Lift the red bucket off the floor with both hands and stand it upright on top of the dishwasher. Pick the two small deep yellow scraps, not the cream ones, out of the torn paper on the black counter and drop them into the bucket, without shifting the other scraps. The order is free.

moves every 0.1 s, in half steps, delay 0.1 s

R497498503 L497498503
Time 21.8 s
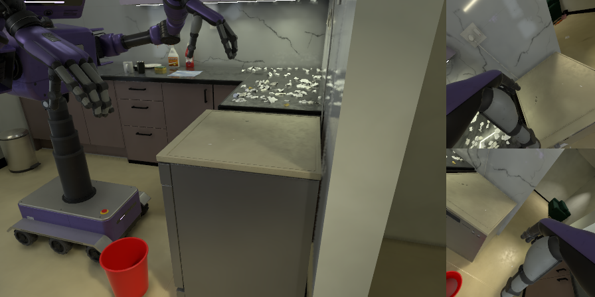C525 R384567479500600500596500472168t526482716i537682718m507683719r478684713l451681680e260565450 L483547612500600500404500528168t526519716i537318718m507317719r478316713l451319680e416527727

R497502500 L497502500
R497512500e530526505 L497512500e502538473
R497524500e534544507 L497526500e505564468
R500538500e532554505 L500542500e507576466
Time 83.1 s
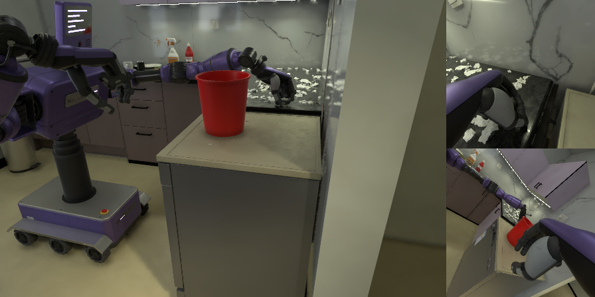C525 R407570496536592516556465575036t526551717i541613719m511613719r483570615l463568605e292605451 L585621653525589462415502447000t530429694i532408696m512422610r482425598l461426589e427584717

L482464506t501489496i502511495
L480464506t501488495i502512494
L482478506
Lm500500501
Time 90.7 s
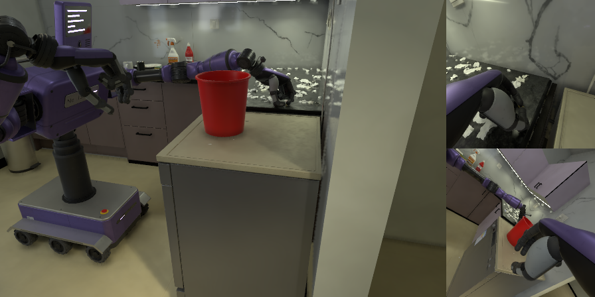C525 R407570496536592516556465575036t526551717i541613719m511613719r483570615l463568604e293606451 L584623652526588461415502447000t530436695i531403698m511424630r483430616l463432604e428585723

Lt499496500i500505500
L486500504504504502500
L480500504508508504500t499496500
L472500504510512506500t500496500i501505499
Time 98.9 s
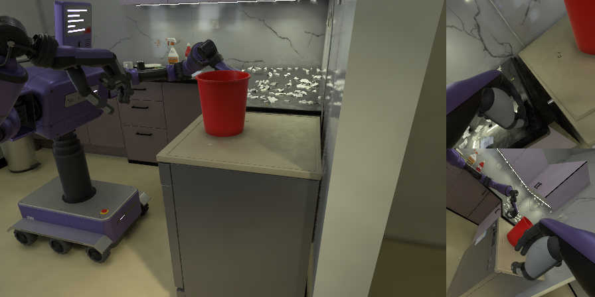C525 R407570496536592517556465575036t526551717i541613719m511613719r483570615l463568604e293606451 L512623669505600499404505527000t529429695i532407698m512423619r483428606l462430596e423595783

L462498512e500502500
L466496510
L470496510
L474498506
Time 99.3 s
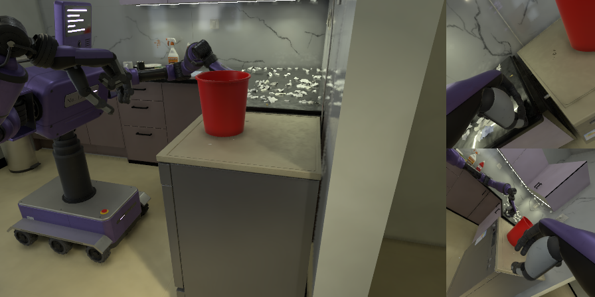C525 R407570497536592517556465575036t526551717i541613719m511613719r483570615l463568604e292606451 L503623672504600499404505527000t529429695i532407698m512423619r483428606l462430596e421595788

L480498506
L486496504
hold
L498498500
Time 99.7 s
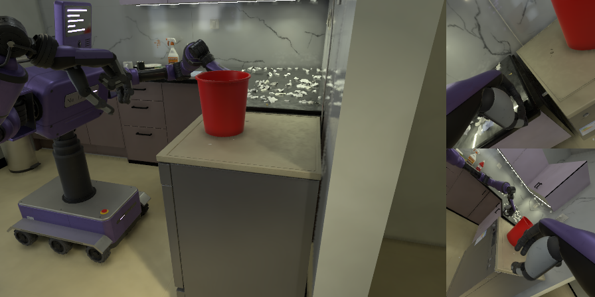C525 R407570497536592516556465575036t526551717i541613719m511613719r483570615l463568604e292606451 L500623672504600499404504528000t529429695i532407698m512423619r483428606l462430596e420595789

hold
hold
L506488498i500501499m500500501r500500501
L516478496t500502500i499498500m499500504r500501503l501500503
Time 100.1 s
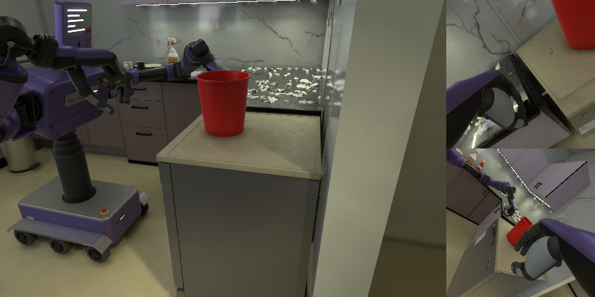C525 R407570496536592516556465575036t526551717i541613719m511613719r483570615l463568604e292606451 L501623672503600499404503528000t529429695i532407698m512423619r483428606l462430596e421595788

L530470490t500508500i499492500r500499506l500500503
L546468487t500506500i499494500m500500504r499499506l500501503
L566472481500498498500t500509500i499491500m500500504r500500504l500500503e519484442
L582480479500494496500t500504500m500500504r500501503l501500503
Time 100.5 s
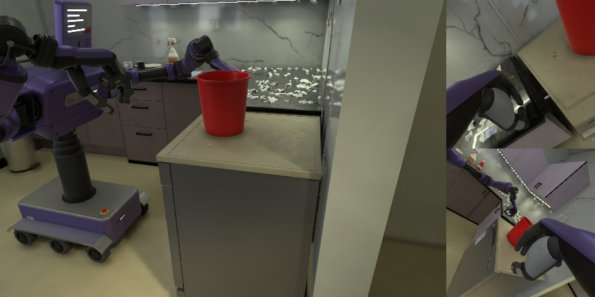C525 R407570496536592516556465575036t526551717i541613719m511613719r483570615l463568604e292606451 L509617670501600500404501528000t529436695i531400698m511423624r482427612l462430600e424590779

L592490477498492496500t500506500i499493500m500500504r500501502l501500503
L594494477498492494500m500500503r500501502l501501502
L594498479498492490500t500505501i499495500m500500503l501501502
L592498477498492488500r500501501e513498418
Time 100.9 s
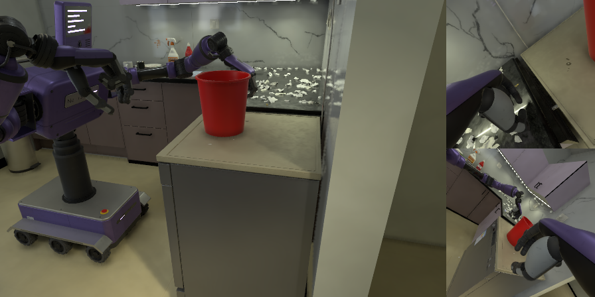C525 R407570497536592516556465575036t526551717i541613719m511613719r483570615l463568604e292606451 L529615665497600500403497524009t529443695i530392698m511423629r483429615l462431603e428586762

L588500477498492488500t501505500i499495500e509492418
L584502479498492486500
L570510483t500505500i499495500
L556516487t500503500
